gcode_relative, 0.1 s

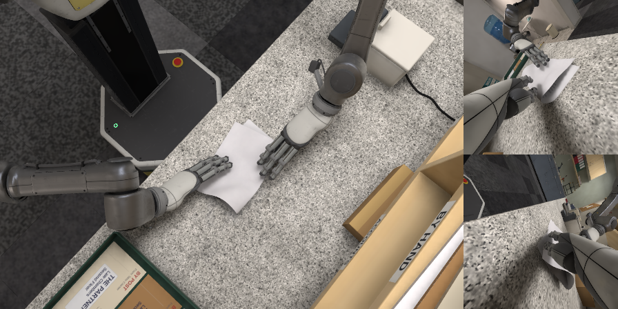R 486 -205 -4, 49 8 -87, -12 99 2, 40, tips 30 105 101, 29 155 104, 5 166 110, -19 156 105. L 586 50 29, 25 -9 -97, 22 97 -3, 40, tips 30 -104 101, 29 -155 104, 5 -166 110, -19 -156 105. Camera 623 -233 953, -15 17 -97, 75 66 -1

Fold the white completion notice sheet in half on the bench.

T1 G91 G1 X0.0 Y0.0 Z0.0 A0.0 B0.0 C0.0 S40.0
T2 G91 G1 X0.3 Y0.0 Z-4.8 A0.0 B0.0 C0.0 S39.6
